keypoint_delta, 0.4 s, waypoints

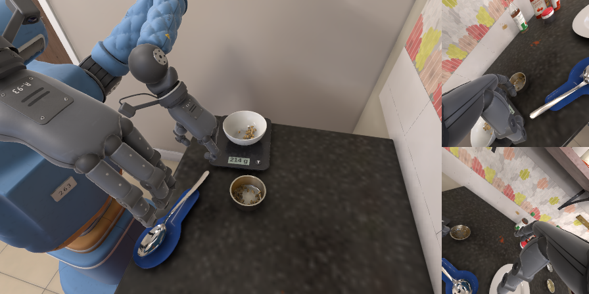R -132 221 163, 0 100 0, 94 0 -34, 96, tips 17 -13 122, 29 106 124, 6 107 125, -18 107 121. L -80 424 383, -8 99 12, -89 -12 44, 27, tips 17 -16 108, 27 -76 109, 6 -44 74, -13 -40 67. Camera 549, -5 74 68, 100 6 0

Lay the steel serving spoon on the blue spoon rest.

done
